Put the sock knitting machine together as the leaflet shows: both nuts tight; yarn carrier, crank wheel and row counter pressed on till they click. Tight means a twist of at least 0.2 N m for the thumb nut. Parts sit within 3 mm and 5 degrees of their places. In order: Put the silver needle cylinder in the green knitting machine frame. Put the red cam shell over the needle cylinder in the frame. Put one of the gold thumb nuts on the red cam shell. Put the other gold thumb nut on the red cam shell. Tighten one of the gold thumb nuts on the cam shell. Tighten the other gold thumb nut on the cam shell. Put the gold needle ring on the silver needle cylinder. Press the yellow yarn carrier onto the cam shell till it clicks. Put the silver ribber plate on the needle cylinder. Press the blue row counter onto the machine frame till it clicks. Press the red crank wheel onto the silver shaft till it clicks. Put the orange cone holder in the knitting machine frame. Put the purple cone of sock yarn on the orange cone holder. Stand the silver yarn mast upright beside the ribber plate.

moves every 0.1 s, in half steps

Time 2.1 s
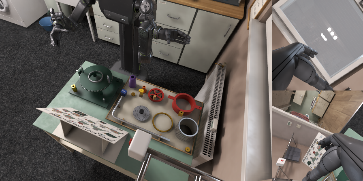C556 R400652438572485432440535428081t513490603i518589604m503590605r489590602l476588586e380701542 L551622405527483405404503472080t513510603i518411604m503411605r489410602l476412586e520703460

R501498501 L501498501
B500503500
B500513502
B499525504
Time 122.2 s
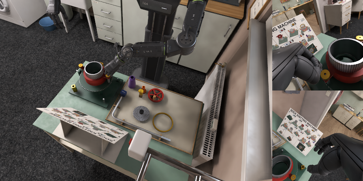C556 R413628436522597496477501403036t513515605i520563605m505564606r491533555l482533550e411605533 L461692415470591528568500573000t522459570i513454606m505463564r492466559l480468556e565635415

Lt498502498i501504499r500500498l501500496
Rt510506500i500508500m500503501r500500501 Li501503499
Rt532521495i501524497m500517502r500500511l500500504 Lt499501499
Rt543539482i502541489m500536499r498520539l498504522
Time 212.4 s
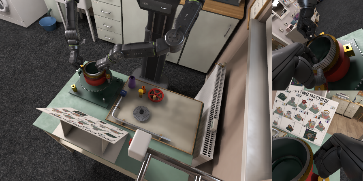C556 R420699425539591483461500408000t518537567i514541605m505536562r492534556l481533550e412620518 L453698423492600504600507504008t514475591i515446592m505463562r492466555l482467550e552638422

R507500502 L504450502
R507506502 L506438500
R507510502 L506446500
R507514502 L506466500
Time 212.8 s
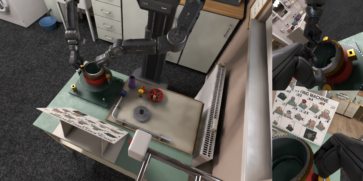C556 R420700425539591484461500408000t518537567i514541605m505536562r492534556l481533550e413620517 L453689423492600504600508504008t514475591i515446592m505463562r492466555l482467550e553634419

R506514503
R506512503i501497499
R506512503i501496499
R507512502
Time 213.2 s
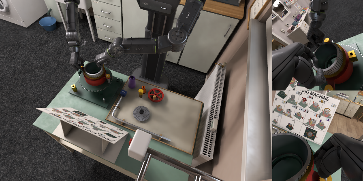C556 R420703426539591483461500408000t518537567i514542605m505536562r492534556l481533550e413621516 L453688423492600504600508504008t514475591i515446592m505463562r492466555l482467550e554633419

R506512500i500496499
R506512500i500496499
R507510502
Ri501496499
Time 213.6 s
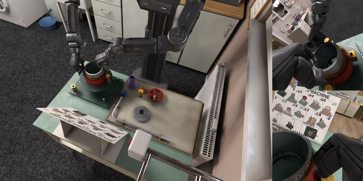C556 R420705425539591484461500408000t518537567i514540604m505536562r492534556l481533550e413622515 L453688423492600504600508504008t514475591i515446592m505463562r492466555l482467550e554633419

R501494501
R494478503
R493460501
R496444501i499500500
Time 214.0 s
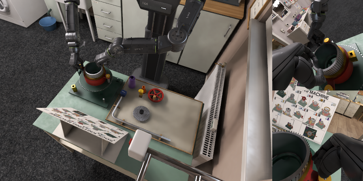C556 R419703425539591483461500408000t518537567i515537604m505536562r492534556l481533550e413621516 L453688423492600504600508504008t514475591i515446592m505463562r492466555l482467550e554633419

R504440502i499502501
R513440502i499503501
R528450501
R545468502
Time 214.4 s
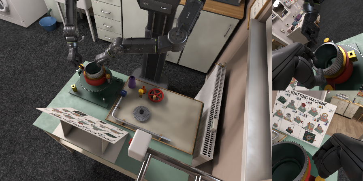C556 R419694426538591484461500408000t518537567i515539604m505536562r492534556l481533550e412617520 L453688423492600504600508504008t514475591i515446592m505463562r492466555l482467550e554633419

R551494502
R544522503
R530538503
R515540502
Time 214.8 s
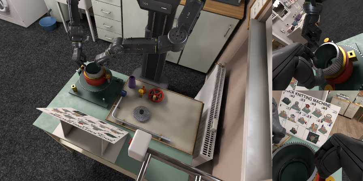C556 R427695426538591484461500408000t518537567i514540604m505536562r492534556l481533550e412619520 L453688423492600504600508504008t514475591i515446592m505463562r492466555l482467550e554633419

R504532502e504512480
R497518503e501498486
R494506500e500496489 Le496494498
R493500501
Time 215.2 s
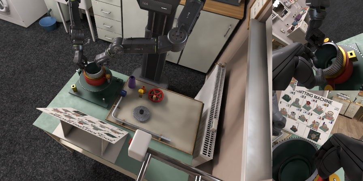C556 R427699426539591483461500408000t518537567i515539604m505536562r492534556l481533550e412620518 L453688423492600504600508504008t514475591i515446592m505463562r492466555l482467550e553633419

R491498502
R489498502
hold
R491500502
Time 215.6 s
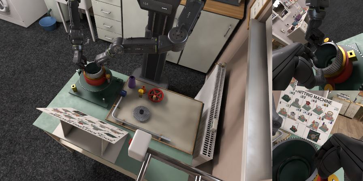C556 R426699425539591484461500408000t518537567i515537603m505536562r492534556l481533550e412620517 L453688423492600504600508504008t514475591i515446592m505463562r492466555l482467550e553632419

hold
hold
R496494504i499505502
R507482505
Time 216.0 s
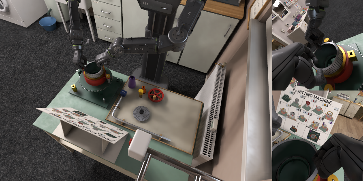C556 R426699425539591484461500408000t518537567i515536603m505536562r492534556l481533550e412619517 L453687423492600504600508504008t514475591i515446592m505463562r492466555l482467550e553632419

R501464504i499506502
R489446502i499507502
R467436500i500501500
R450436499i500499500
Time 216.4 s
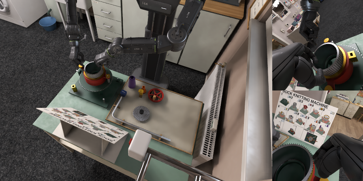C556 R422690426538591484460500408000t518537567i514542605m505536562r492534556l481533550e412616521 L453688423492600504600507504008t514475591i515446592m505463562r492466555l482467550e553632419

R442444499i500497499
R442452499
R453464500i500499500 L501498501
R473478500
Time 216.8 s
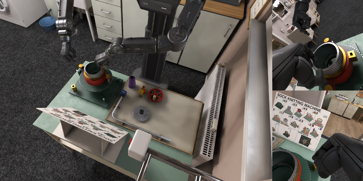C556 R412683425539591484461500408000t518537567i514540605m505536562r492534556l481533550e411613522 L453688423492600504600507504008t514475591i515446592m505463562r492466555l482467550e553632419

hold
hold
hold
hold
hold
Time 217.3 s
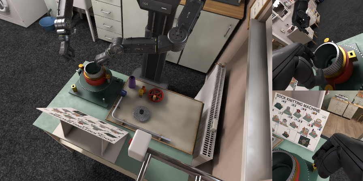C556 R411682425539591484461500408000t518537567i514540605m505536562r492534556l481533550e411613523 L453688423492600504600508504008t514475591i515446592m505463562r492466555l482467550e553632419

hold
R501500501
hold
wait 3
Rt500500507i499507502m500500504
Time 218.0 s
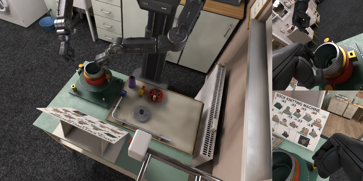C556 R411682425539591484461500408000t518537567i514540605m505536562r492534556l481533550e411613523 L453688423492600504600508504008t514475591i515446592m505463562r492466555l482467550e553632419

Rt498493525i500523504m499504519
Rt496473535i502535502m499523536
Rt496457528i504539498m500544537l501500500
Rt497462512i505527496m501547522
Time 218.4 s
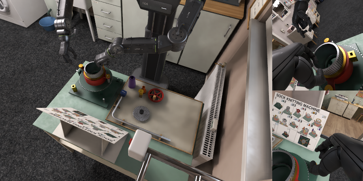C556 R411682425539591484461500408038t514514603i516573608m504557599r492534556l482533550e411613523 L453688423492600504600508504008t514475591i515446592m505463562r492466555l482467550e553632419

Rt499476500i504516496m501532506
Rm501515500
hold
hold
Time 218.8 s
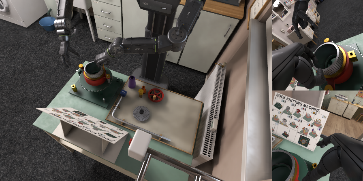C556 R411682425539591484461500408081t513490604i519585606m505589605r492534556l482533550e411613523 L453688423492600504600508504008t514475591i515446592m505463562r492466555l482467550e553632419

Rt500506501i501500500m500497500 L525496488503492503500
Rt500512501i501494500m500491500 L546494474510484505500
Rt500514501i500491500m500489500 L565492462515474508500
Rt500512500i500492499m500489500 L570492458519466509500
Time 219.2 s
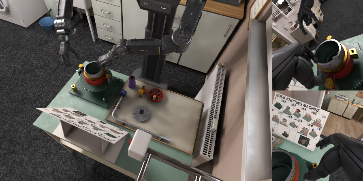C556 R411682425539591484461500408066t513501605i520578606m505582606r492534556l482533550e411613523 L458687419490599508599509512008t514475591i515446592m505463562r492466555l482467550e560633416

Rt500511500i500492499m500489500 L568490459521462511500
R508498500t500505500i500491500m500488500 L565490462522460509500
R534500496t500504500i500496500m500495500 L564490463522460512500
R567502487500500503500t500499500 L565490462522460512500
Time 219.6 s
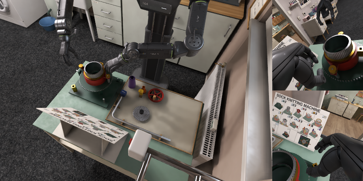C556 R412682425539591484461500408047t513510605i520569606m505569606r492534556l482533550e411613522 L468685413482597516594512533008t514475591i515446592m505463562r492466555l482467550e574637414

R601506480503498506500t500511499i500496500m500496499r500500499l500500499 L567490460521460514500e576518503
R623510474502498509500t500501500i500498500m500497500r500500499l500501500 L565490462521460514500e575516507
R634512471502498509500t500508499i500495499m500494499l500500499 L565490462521460514500
R636514470501500510500t500497500i500500499m500501500r500500501l500500501 L564490463521460516500
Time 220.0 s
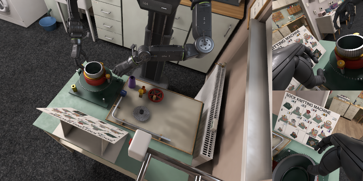C556 R431684421535593486462500408038t513515604i520566605m505566605r492534555l482533550e412614517 L480683406468592523580514558008t514475591i515446592m505463562r492466555l482467550e588640415

R636516470501500510500i500501500m500501500e515536434 L565490464521460516500
R636518470501500510500e522540423 L564490466519460518500
R636518470504500510500e529542413 L565490464518460516500
R637522472504500510500l500500499e538546408 L565492464516460518500
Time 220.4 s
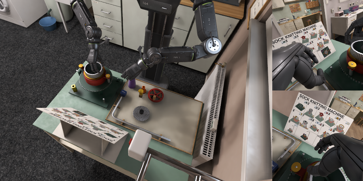C556 R451687416530594487462499408041t513513604i520567605m505566605r492534556l482533551e415621505 L489682400455586524565513575008t514475591i515446592m505463562r492466555l482467550e600644419

R636522470504500510500e546546403 L564492466516460518500
R634526471504500510500e556548402 L564492466515460519500
R634530471504500510500e566548401 L562490467515458519500
R633534473504498510500e577550404 L564490466513458520500
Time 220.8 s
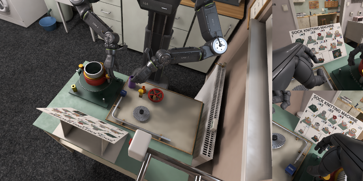C556 R477693410524597490462500408042t513513604i520567605m505566605r492534556l482533550e424629489 L501680393439577519541510591008t514475591i515446592m505463562r492466555l482467550e610648425

R630538473502498509500e586546407 L562490467515460522500
R628542474502500509500 L562492467512460522500
R623550474502500509500 L562492467512460522500
R614558476504500507500 L562492467511460520500
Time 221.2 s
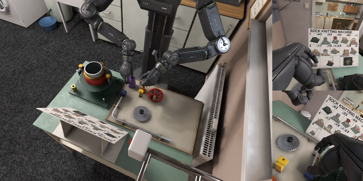C556 R499700405519598492462500407042t513513604i520567605m505566605r492534556l482533550e439638474 L511678386427568508517506598008t514475591i515446592m505463562r492466555l482467550e618652432

R594564481e595544453 L558494471511464520500
R573570487501500504500e583538469 L552494474508468517500
R546570493 L548496475505474514500
R524562497 L542496475504482510500
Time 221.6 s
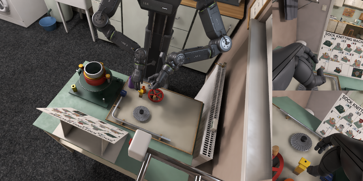C556 R512710402516599494462500407042t513513604i520567605m505566605r492534556l482533550e454645467 L520677381420560498498501600008t514475591i515446592m505463562r492466555l482467550e623654439

R508542500 L529498484503490506500
L513498493
hold
hold
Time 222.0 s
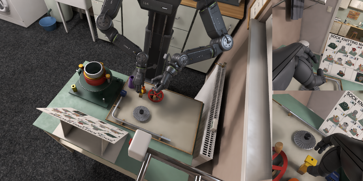C556 R514717402516599493462500407042t513513604i520567605m505566605r492534556l482533550e457648468 L524677378418557494492500600008t514475591i515446592m505463562r492466555l482467550e625654440

hold
hold
L500498503
R497498503 L497498503
R494498503 L496498504
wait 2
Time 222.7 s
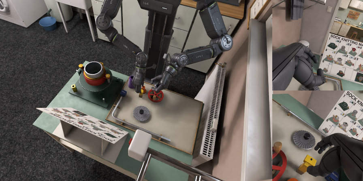C556 R514717402516599493462500407042t513513604i520567605m505566605r492534556l482533550e457648468 L524677378418557494492500600008t514475591i515446592m505463562r492466555l482467550e625654440

hold
hold
R503514503
R503528503499502499500
R503536503499504499500
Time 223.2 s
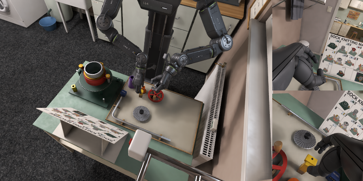C556 R514719402516599493462500407042t513513604i520567605m505566605r492534556l482533550e458649468 L524677378418557494492500600008t514475591i515446592m505463562r492466555l482467550e625654440

R501534504
R498522504
hold
hold
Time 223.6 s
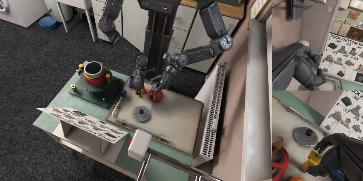C556 R514724402516598493461500408042t513513604i520567605m505566605r492534556l482533550e460651469 L524677378418557494492500600008t514475591i515446592m505463562r492466555l482467550e625654440

hold
hold
Rt500505500i500495500m500495500
hold
Rt500505500i500495500m500495500
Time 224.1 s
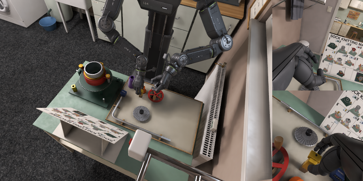C556 R514724402516598493461500408034t513516605i520563605m505562605r492534556l482533550e460651469 L524677378418557494492500600008t514475591i515446592m505463562r492466555l482467550e625654440

Rt500504500i500495500m500495500
Rt500504500i500495500m500495500
Rt500504500i500495500m500495500
Rt500504500i500495500m500495500
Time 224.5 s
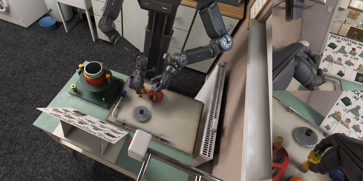C556 R514724402516598493461500408025t513520605i520557605m505557605r492534556l482533550e460651469 L524677378418557494492500600008t514475591i515446592m505463562r492466555l482467550e625654440

Rt500499500i500495500m499500500
Rt500506499i500497499m500497499r500500499
Rt501519495i499493498m500492497r500500498l501500499
Rt503529489i498489496m500487495r500500497l501500498
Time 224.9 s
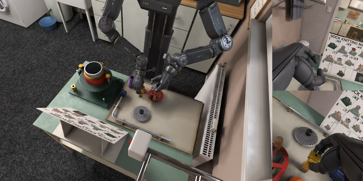C556 R514724402516598493461500408022t513521605i520556605m506556605r492534555l482533549e460651469 L524677378418557494492500600008t514475591i515446592m505463562r492466555l482467550e625654440

Rt503530488i498486495m499486494
Ri498485495m499485494r500500498l501500498
Ri498484495r500500498l501500498
Rr500500498
Rr500500498l500500498
hold
Rr500500498l500500498
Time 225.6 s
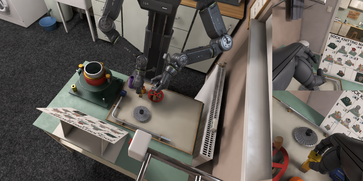C556 R514724402516598493461500408021t513522604i520556605m505556605r492534551l483533546e460651469 L524677378418557494492500600008t514475591i515446592m505463562r492466555l482467550e625654440

hold
hold
R500480503r500501498l500501499e492488491
R499460501e482478489
R487432501e466466490
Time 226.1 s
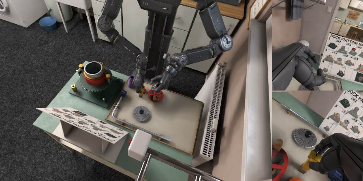C556 R514721402516598492461499408021t513522604i520556605m505556605r492534548l482534543e459650468 L524677378418557494492500600008t514475591i515446592m505463562r492466555l482467550e625654440

R473416503e452458495
R446410509r499501499l500501500e432452509
R421412518e416448521
R404418526e405444536
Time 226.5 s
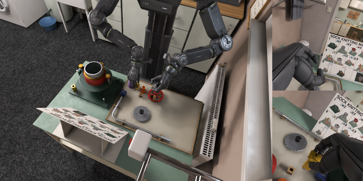C556 R507707403516598492461499408021t513522604i520556605m505556605r491535547l482535543e448642469 L524677378418557494492500600008t514475591i515446592m505463562r492466555l482467550e625654440

R397422533e405444547
R395424540e409446557
R398428545e411444566
R399428550e415440573
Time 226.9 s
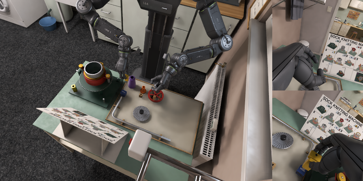C556 R487693410516598492461499408021t513522604i520556606m505556605r491535547l482535543e432633479 L524677378418557494492500600008t514475591i515446592m505463562r492466555l482467550e625654440

R400430554
R400434560
R401438564
R401444570
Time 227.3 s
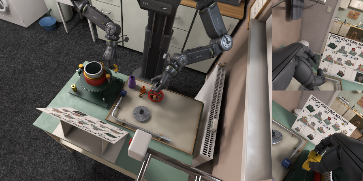C556 R470682420516598492461499408021t513522604i520556606m505556605r491535547l482535543e419624494 L524677378418557494492500600008t514475591i515446592m505463562r492466555l482467550e625654440

R401448572e451446616
R405458577e461450620
R410470580e472456621
R420490579
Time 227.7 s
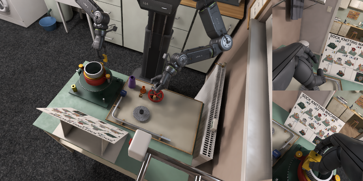C556 R456675431516598492461499408021t513522604i520556606m505556605r491535547l482535543e412615514 L524677378418557494492500600008t514475591i515446592m505463562r492466555l482467550e625654440

R433508572
R449530560
R464546547
R477554532
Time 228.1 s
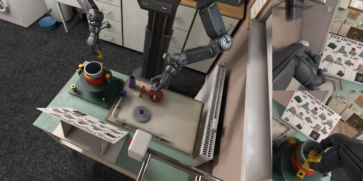C556 R445680442516598492461499408021t513522604i520556606m505556605r491535547l482535543e411613529 L524676378418557494492500600008t514475591i515446592m505463562r492466555l482467550e625654440

R489550518
R497534508
R501516504
hold
